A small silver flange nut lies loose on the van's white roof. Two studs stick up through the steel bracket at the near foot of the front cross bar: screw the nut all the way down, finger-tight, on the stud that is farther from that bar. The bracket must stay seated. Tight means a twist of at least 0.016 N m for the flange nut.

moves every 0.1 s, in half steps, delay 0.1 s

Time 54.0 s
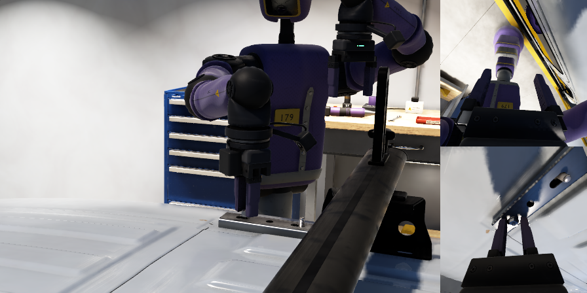C512 R513568461500600500557500418021e496530515 L563529521500600500409500459068e600506555

R499498508500404500500
R501498508500422500479
R501498506498456500500
R501498506498488500500
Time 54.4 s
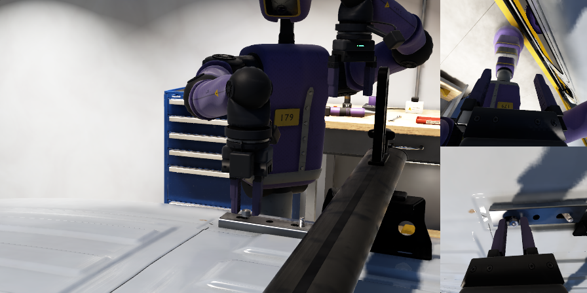C512 R513568461500600500595500469021e496529515 L563529521500600500409500459068e600506555

R501498508500504500500
R501498508500516500500
R501498508500542500500
R501498508500570500500e508492499
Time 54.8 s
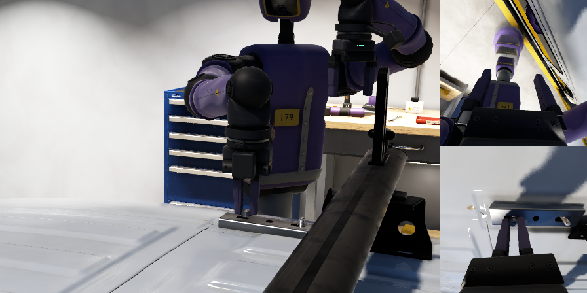C512 R513568461500600500597500476012e495529515 L563529521500600500409500459068e600506555

R499500508500592500500
R499500508500604500500
R499498508500608500500
R499498508500608500500
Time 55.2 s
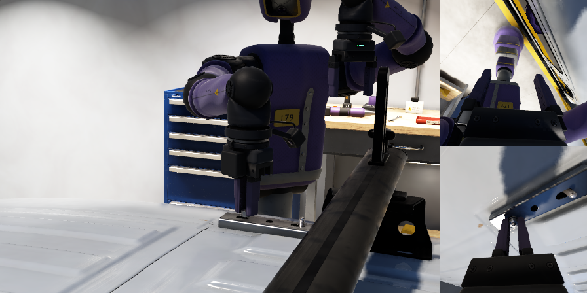C512 R513568461500600500570500429012e495529515 L563529521500600500409500459068e600506555

R499498508500608500500
R499498508500610500500
R501498508500610500500
R501498508500610500500
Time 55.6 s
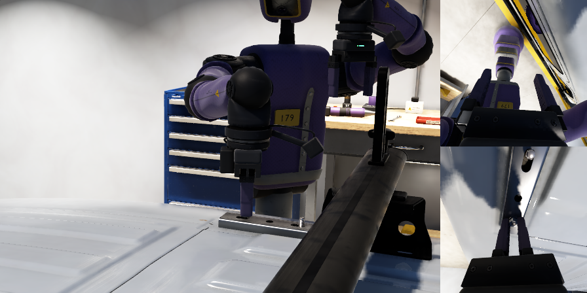C512 R513568461500600500485500401012e496530515 L563529521500600500409500459068e600506555

R501498508500610500500
R499498508500610500500
R499498508500608500500
R501498508498608500500
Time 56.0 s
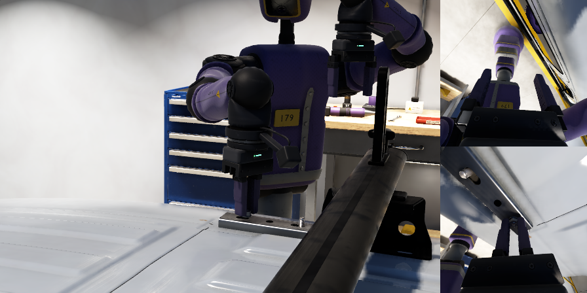C512 R513568461500600500417500445012e497531515 L563529521500600500409500459068e600506555

R501498508498610500500e506496499
R501498510500610498500
R501498510500610498500
R501498508500608500500
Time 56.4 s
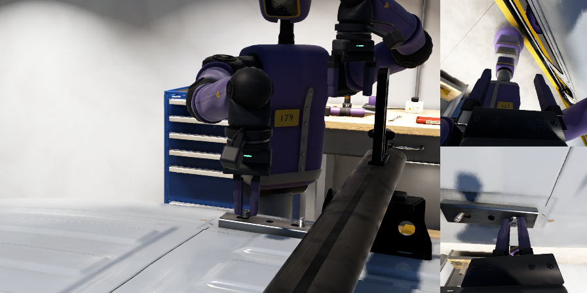C512 R513568461500600500403500525012e497531515 L563529521500600500409500459068e600506555

R501498508500608500500
R501498508498610500500
R501498508498610500500
R501498508498610498500
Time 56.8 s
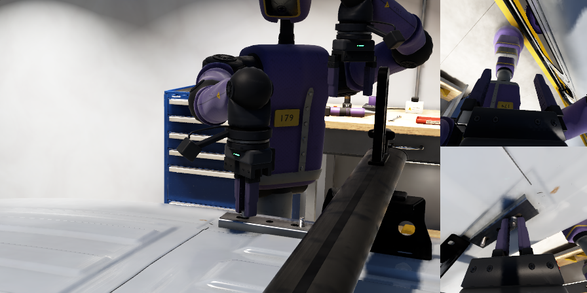C512 R513568461500600501444499583012e498532515 L563529521500600500409500459068e600506555

R501498508498610500500
R501498508500606500500
R501498508500594500500
R501498508498578500500
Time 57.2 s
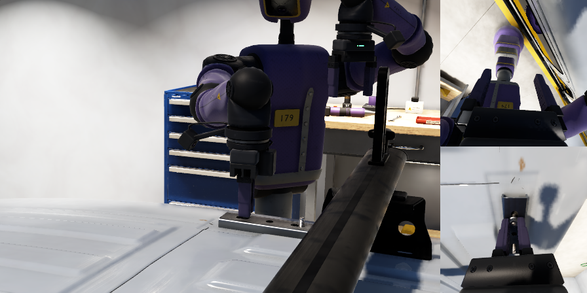C512 R513568461500600501533499594012e499533515 L563529521500600500409500459068e600506555

R501498508498546500500
hold
R501498508500502500500
hold
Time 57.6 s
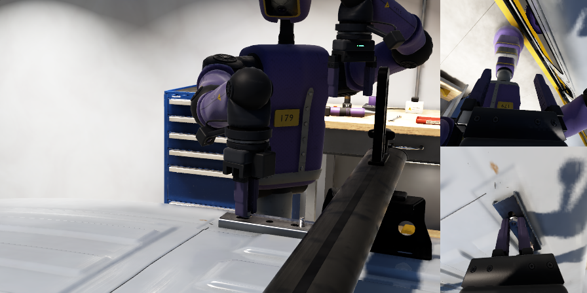C512 R513568461500600500565500576012e499534515 L563529521500600500409500459068e600506555

hold
R501498508500498500510
R501498508500498500509
R501498508498494500500
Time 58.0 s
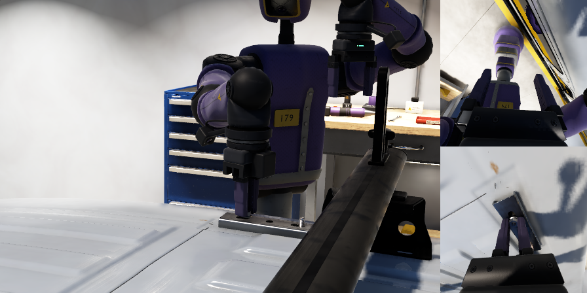C512 R513568461500600500565500576012e499534515 L563529521500600500409500459068e600506555

R501498508498484500500
R499498508500458500500
R499498508500432500500e500484496
R499498508500410500500
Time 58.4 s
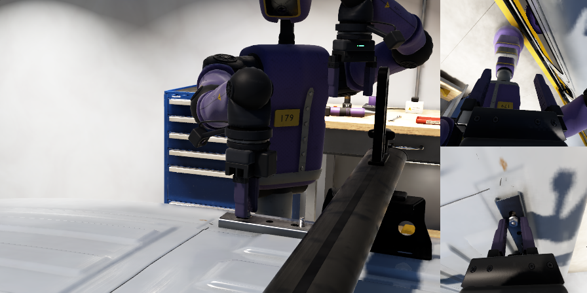C512 R513568461500600500545500589021e499534515 L563529521500600500409500459068e600506555

R499498508500396500500
R501498508500392500500
R501498508500392500500
R501498508500392500500
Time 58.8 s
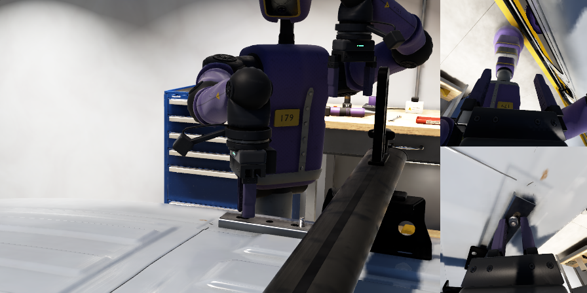C512 R513568461500600500469500595021e497532515 L563529521500600500409500459068e600506555

R501498508500390500500
R501500508500390500500
R501498508500390500500
R501498508500392500500
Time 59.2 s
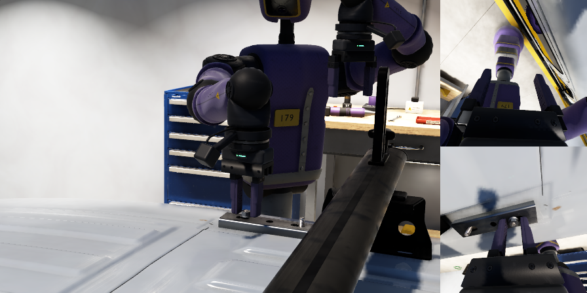C512 R513568461500600500409500541021e497532515 L563529521500600500409500459068e600506555

R501498508500390500500
R499498508498390502500
R499498508498392502500
R501498508500392500500
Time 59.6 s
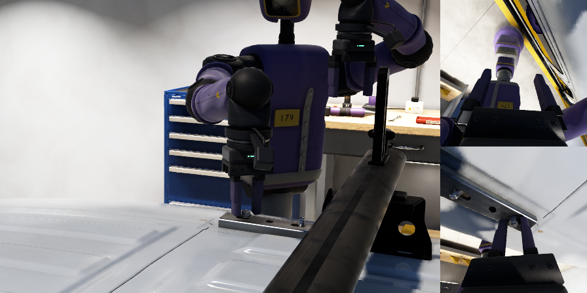C512 R513568461500600500408500460021e496531515 L563529521500600500409500459068e600506555

R501498508500392500500
R501498508500390500500
R499498508500390502500
R501498508500392502500
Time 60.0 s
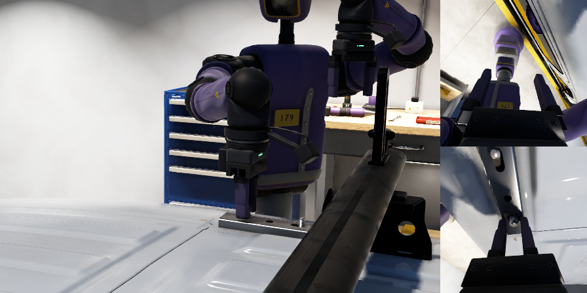C512 R513568461500600500468500405021e496531515 L563529521500600500409500459068e600506555

R501498508500392500500
R501498508500390500500e504490500
R499498508500390500500e504490500
R499498508498392500500e504494496
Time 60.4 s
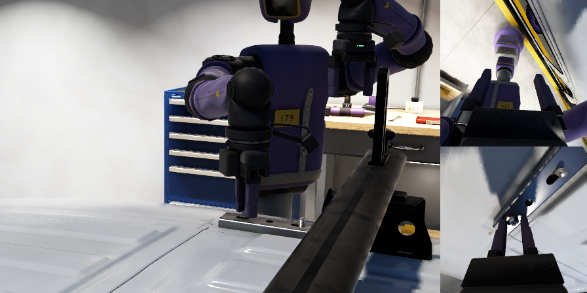C512 R513568461500600500548501413021e496529515 L563529521500600500409500459068e600506555

R501498508498394500500
R501500508500404500500
R501498508500422500479
R501498508500456500500
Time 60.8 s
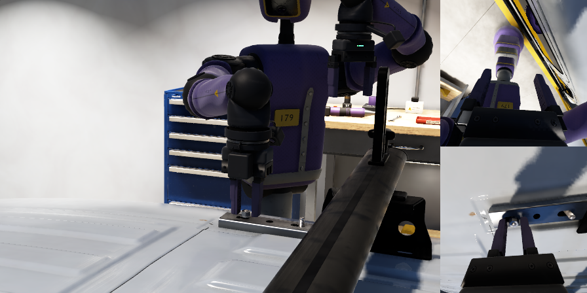C512 R513568461500600500593500463021e495529515 L563529521500600500409500459068e600506555

hold
R501498508500504500500
R501498508500516500500
R501498508500542500500
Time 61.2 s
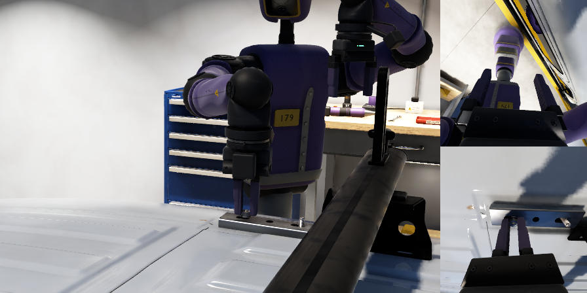C512 R513568461500600500598500480012e495529515 L563529521500600500409500459068e600506555

R501498508500570500500
R499498508500592500500
R499498508500604500500
R499498508498608500500
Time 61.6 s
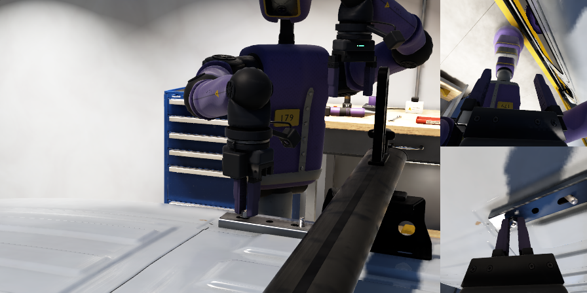C512 R513568461500600500571500429012e496529515 L563529521500600500409500459068e600506555

R499498508500610500500
R499498508500610500500
R499498508500610500500
R499498508500608500500e510492499
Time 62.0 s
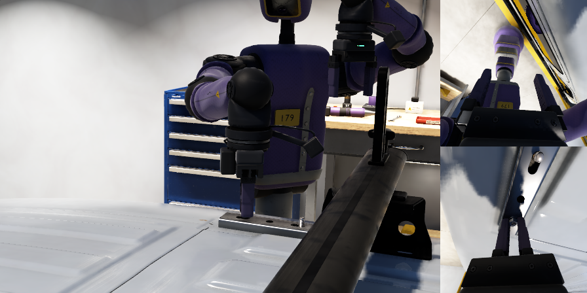C512 R513568461500600500495500400012e496530515 L563529521500600500409500459068e600506555

R499498508500608500500
R499498508500610500500
R499498508500610500500
R499498508500610500500
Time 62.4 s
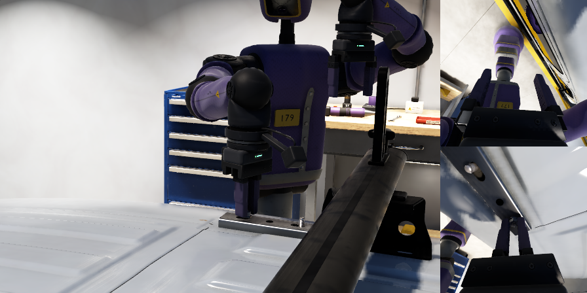C512 R513568461500600500423500436012e496530515 L563529521500600500409500459068e600506555

R501498510500610500500
R501498510498610500500
R501498510500610500500
R501498510500610500500
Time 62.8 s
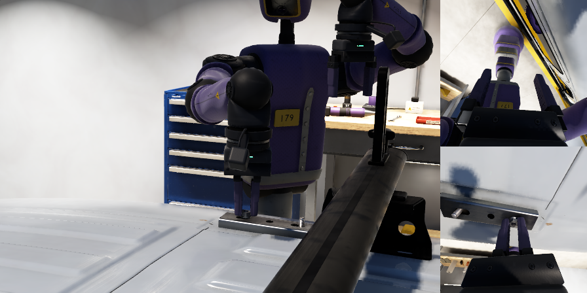C512 R513568461500600500401500515012e496531515 L563529521500600500409500459068e600506555

R501498510500608500500
R501498510500608500500
R501498508498610500500
R501498508498610500500
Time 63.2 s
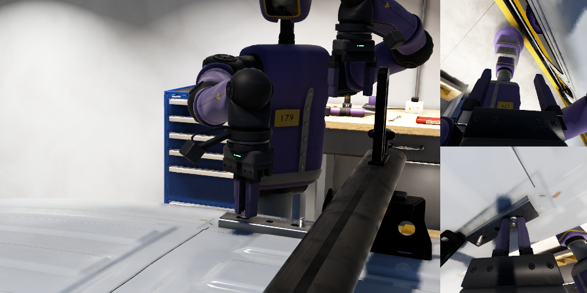C512 R513569461500600500444500583012e497532515 L563529521500600500409500459068e600506555

R501498508500610500500
R501498508500610500500e508494501
R501498508498606500500
R501498508498596500500
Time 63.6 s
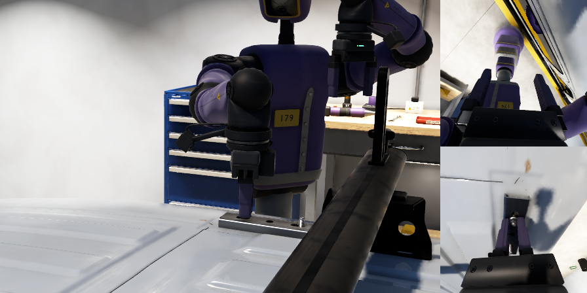C512 R513569461500600500524500597012e498533515 L563529521500600500409500459068e600506555

R501498508500578500500
R501498508500546500500
hold
hold
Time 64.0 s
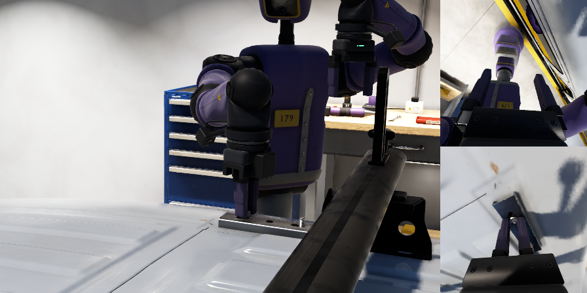C512 R513569461500600500565500576012e499533515 L563529521500600500409500459068e600506555

hold
R501498508498498500510
R501498508498498500509
R501498508500494500500
R501498508500484500500
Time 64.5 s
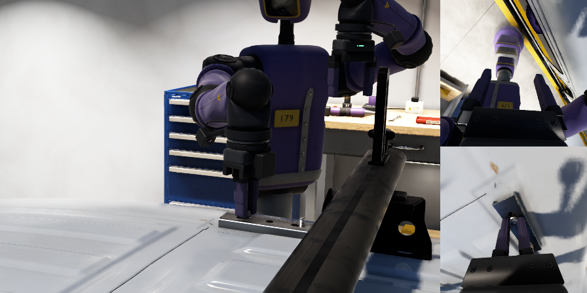C512 R513569461500600500565500576012e498534515 L563529521500600500409500459068e600506555

R501498508500458500500
R499498508500430500500
R499498508500410500500
R501498508500398500500
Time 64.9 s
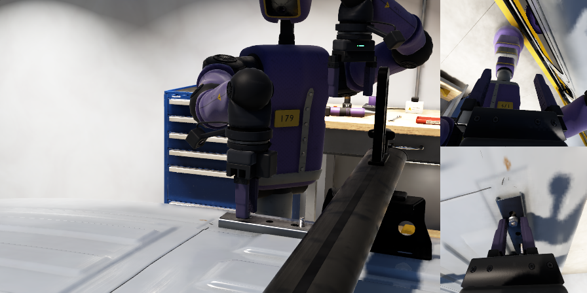C512 R513569461500600500538500593021e498533515 L563529521500600500409500459068e600506555

R501498508500392500500
R499498508500390500500
R499498508500390500500
R501498508500390500500
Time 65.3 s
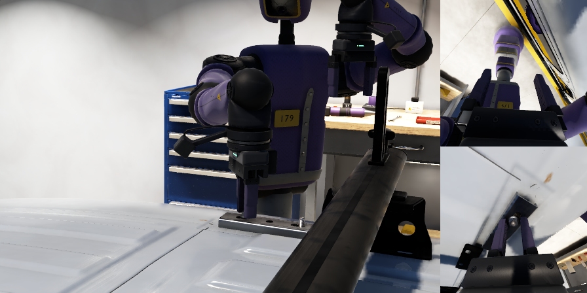C512 R513569461500600500460500592021e498533515 L563529521500600500409500459068e600506555

R501498508500392500500
R501498508500392500500
R501500508500392500500
R499498508500390500500e504486498
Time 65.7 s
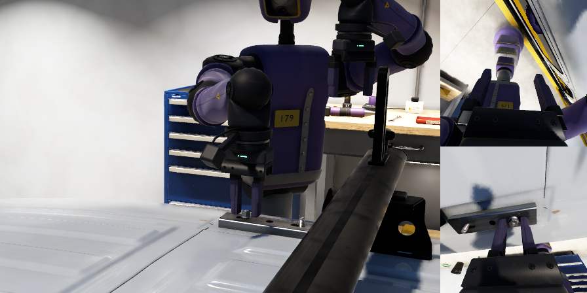C512 R513569461500600500405500532021e497532515 L563529521500600500409500459068e600506555

R499498508500390500500
R499498508498392500500
R501498508500392500500
R501498508500390502500
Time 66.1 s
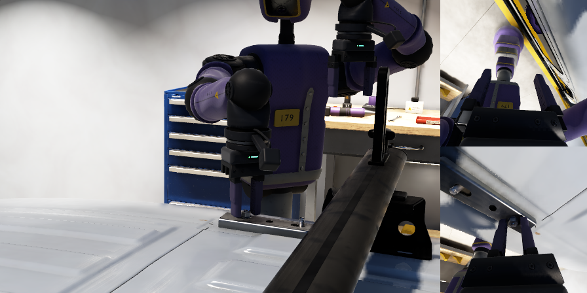C512 R513569461500600500413500452021e496531515 L563529521500600500409500459068e600506555

R501498508500390502500
R501498508500390500500
R501498508500390500500
R501498508498392500500
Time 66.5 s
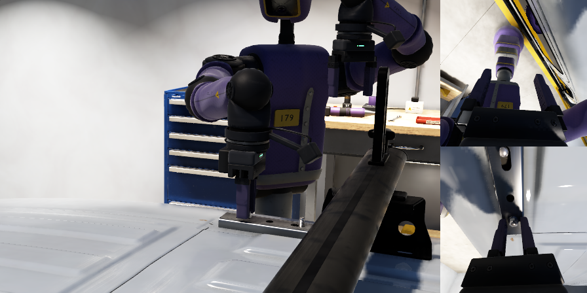C512 R513569461500600500477500403021e496530515 L563529521500600500409500459068e600506555

R501498508498392500500
R499498508500390500500
R499498508500390500500
R501498508500394500500
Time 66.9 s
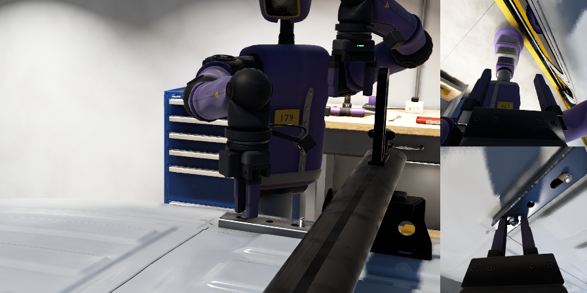C512 R513569461500600500557500418021e495530515 L563529521500600500409500459068e600506555

R501498508500404500500
R501498508498422500479
R501498508498456500500
R499498508500488500500
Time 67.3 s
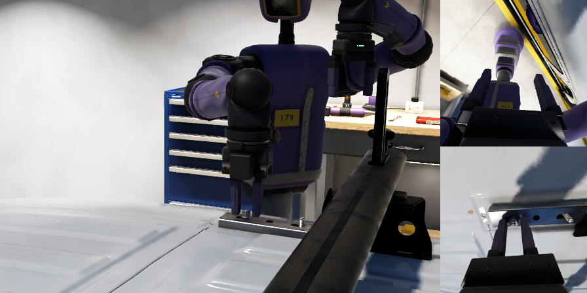C512 R513569461500600500597500475021e495530515 L563529521500600500409500459068e600506555

R499498508500504500500
R501498508500516500500
R501498508500542500500
R501498508500570500500e510492497
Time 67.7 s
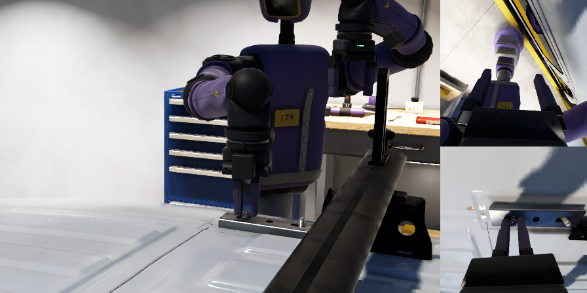C512 R513569461500600500597500476012e495530515 L563529521500600500409500459068e600506555

R499498508500592500500
R499498508500604500500
R499498508500608500500
R499498508500608500500
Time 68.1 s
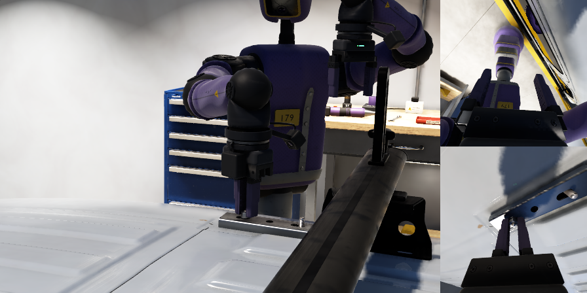C512 R513569461500600500570500429012e495529515 L563529521500600500409500459068e600506555

R499498508500608500500
R499498508500610500500
R499498508500610500500
R499498508500610500500
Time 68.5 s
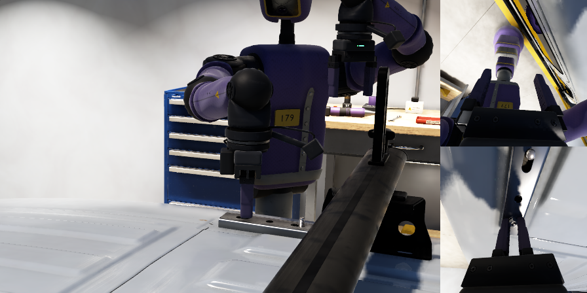C512 R513569461500600500485500401012e495530515 L563529521500600500409500459068e600506555

R499498508500610500500
R499498508500608500500
R499498510500608500500
R501498510500610500500e508494499
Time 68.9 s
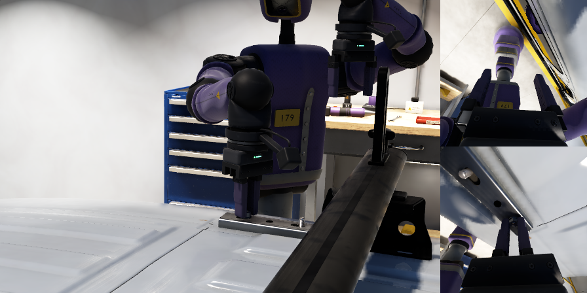C512 R513569461500600500417500444012e497531515 L563529521500600500409500459068e600506555

R501498510500610498500
R501498510498608498500
R501498510500608500500
R501498510500610500500
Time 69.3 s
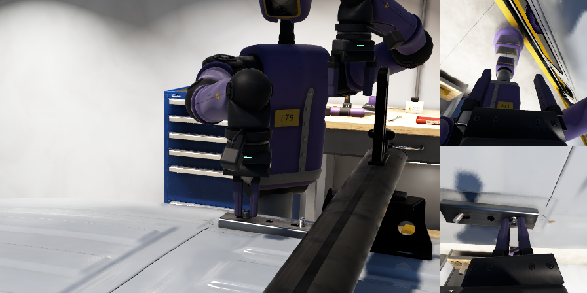C512 R513569461500600500403500524012e496531515 L563529521500600500409500459068e600506555

R501498510500610500500
R501498508500608498500
R501498508498608500500
R501498508498608500500
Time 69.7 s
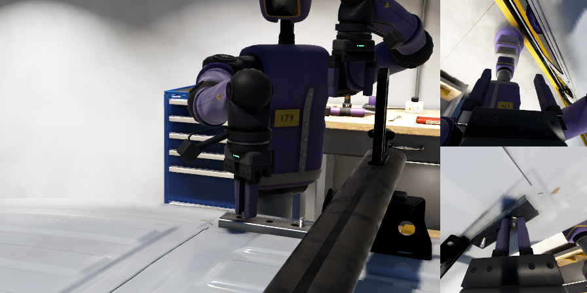C512 R513569461500600501452499588012e497532515 L563529521500600500409500459068e600506555

R501498508500610498500
R501498508500608500500
R501498508498594500500
R501498508498576500500
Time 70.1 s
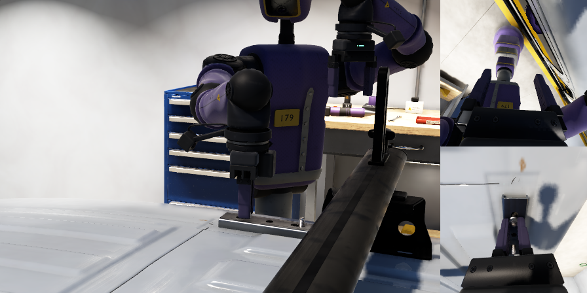C512 R513569461500600501532499595012e499533515 L563529521500600500409500459068e600506555

R501498508500546500500
hold
hold
hold
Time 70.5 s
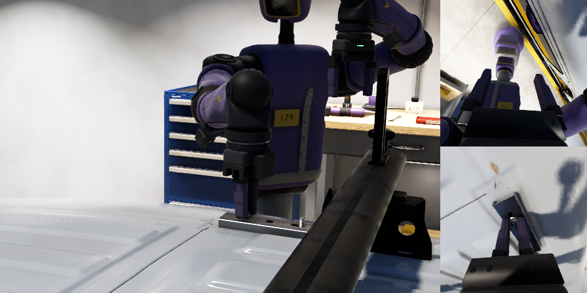C512 R513569461500600501564500577012e499534515 L563529521500600500409500459068e600506555

R501498508498500500510
R501498508498498500509
R501498508500494500500
R501498508500484500500
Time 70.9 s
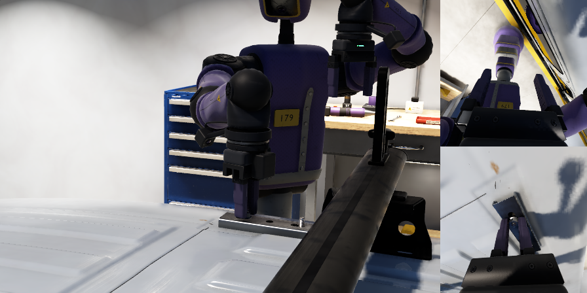C512 R513569461500600500563500578021e499534515 L563529521500600500409500459068e600506555

R501498508500458500500e502486498
R499498508500430500500
R499498508500410500500
R499498508500398500500
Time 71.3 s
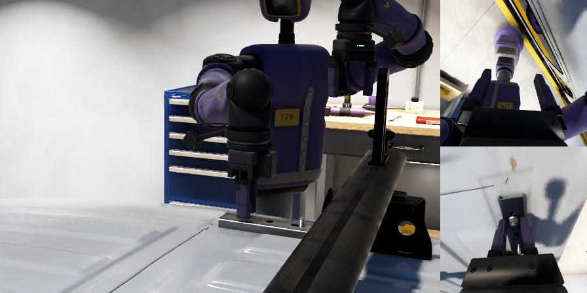C512 R513569461500600500528500596021e498533515 L563529521500600500409500459068e600506555

R501498508500392500500
R501498508500390500500
R501498508500390500500
R499498508500392500500
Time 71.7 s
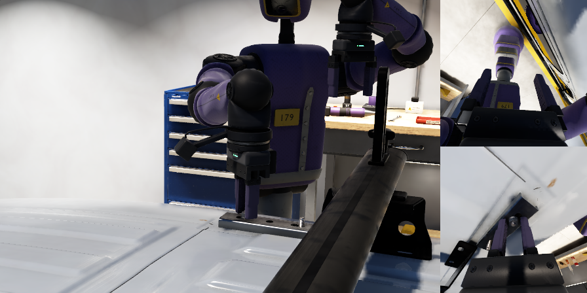C512 R513569461500600500458500591021e497532515 L563529521500600500409500459068e600506555

R501498508500392500500
R501498508500390500500
R501498508500390500500
R501498508500390500500
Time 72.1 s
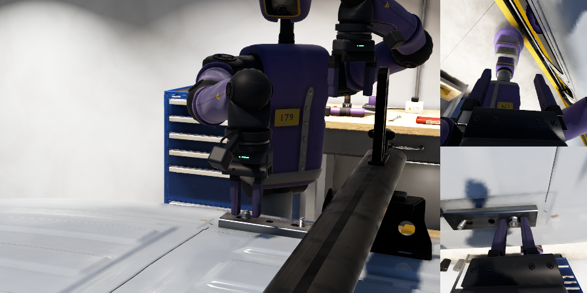C512 R513569461500600500402500520021e497532515 L563529521500600500409500459068e600506555

R499498508500390500500
R499498508500392500500
R501498508498392500500
R501498508498392500500
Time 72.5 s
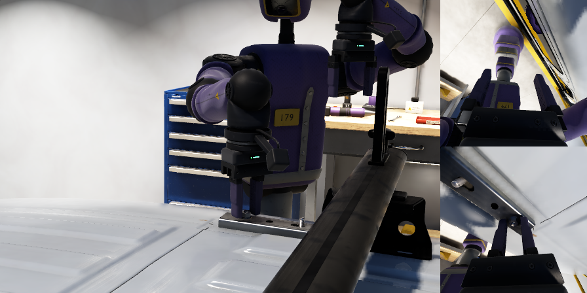C512 R513569461500600500419501442021e497531515 L563529521500600500409500459068e600506555

R501500508500390502500
R501498508500390502500
R501498508500390500500e504488500
R499498508500392500500
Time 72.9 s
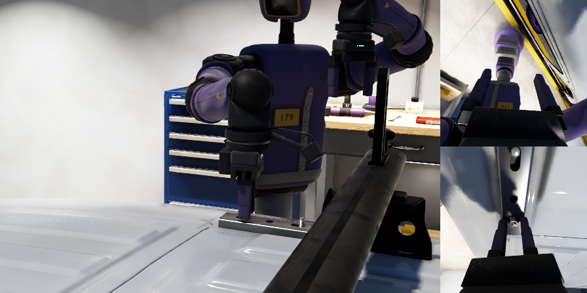C512 R513569461500600500489500401021e496531515 L563529521500600500409500459068e600506555

R499498508498392500500
R501498508500390500500
R501498508500390500500
R501498508498394500500
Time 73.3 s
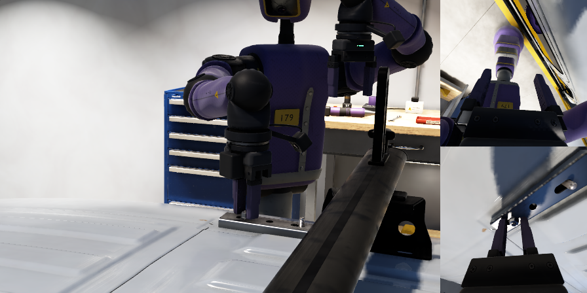C512 R513569461500600501566500425021e495529515 L563529521500600500409500459068e600506555

R499498508498406500500
R499498508500422500479
R501498506500456500500
hold
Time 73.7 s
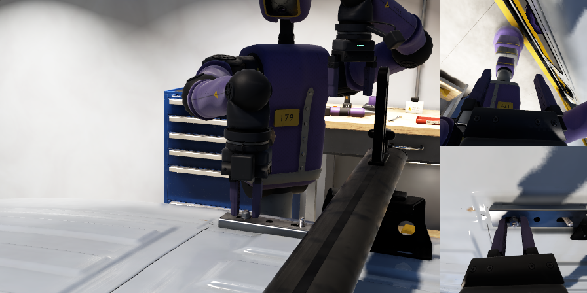C512 R513569461500600500598500480017e495529515 L563529521500600500409500459068e600506555

R501498508500504500500
R501498508500516500500
R501498508498540500500
R501498508498566500500
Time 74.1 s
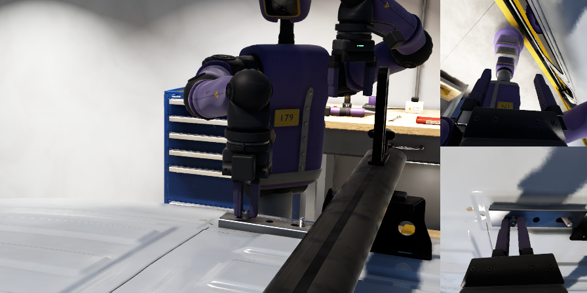C512 R513569461500600500596500473012e495529515 L563529521500600500409500459068e600506555

R501498508500584500500
R501498508500596500500
R499498508500600500500
R499498508500602500500
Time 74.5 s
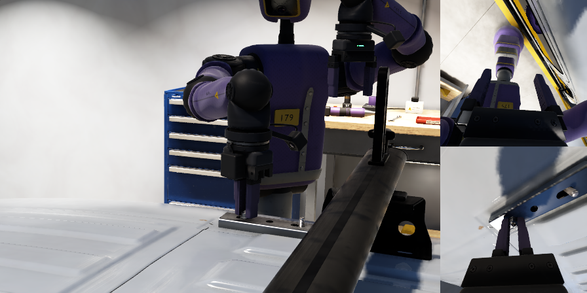C512 R513569461500600500560500420012e495530515 L563529521500600500409500459068e600506555

R501498508500602500500e510494499
R501498508500602500500
R501498508500602500500
R499498508500602500500
